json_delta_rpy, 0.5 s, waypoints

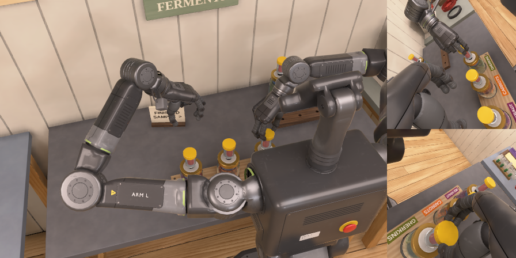R 294 -7 220, -2 -1 -100, -38 93 0, 35, tips 15 20 124, 25 70 125, 6 71 125, -10 43 56, -22 42 51. L 293 254 364, -1 -1 -100, -17 98 0, 52, tips 15 -13 124, 24 -80 125, 6 -81 125, -10 -40 66, -22 -39 59. Base. Camera -424 368 1134, 65 -12 -75, -23 -97 -5

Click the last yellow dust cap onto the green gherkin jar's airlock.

{"right": {"position": {"x": 0.0, "y": 0.0, "z": -6.0}, "rotation": {"roll": 0.4, "pitch": -0.8, "yaw": -0.1}, "grip": 0.22, "thumb": {"thumb_x": 3.2, "thumb_y": 28.0, "thumb_z": -8.0}, "index": {"index_x": -2.4, "index_y": -14.9, "index_z": -4.0}, "middle": {"middle_x": -0.6, "middle_y": -12.4, "middle_z": -4.0}, "ring": {"ring_x": 0.0, "ring_y": -0.3, "ring_z": -0.2}, "little": {"little_x": 0.4, "little_y": 0.0, "little_z": 0.0}}, "left": {"position": {"x": -1.0, "y": 0.2, "z": -0.8}, "thumb": {"thumb_x": 0.0, "thumb_y": 0.3, "thumb_z": 0.0}, "index": {"index_x": 0.5, "index_y": -0.2, "index_z": 0.0}, "middle": {"middle_x": 0.0, "middle_y": -0.7, "middle_z": 0.0}, "ring": {"ring_x": 0.0, "ring_y": 0.1, "ring_z": 0.0}, "little": {"little_x": 0.4, "little_y": -0.3, "little_z": 0.0}}, "base": {"forward": -0.6, "left": -0.5, "turn_left": 0.0}}
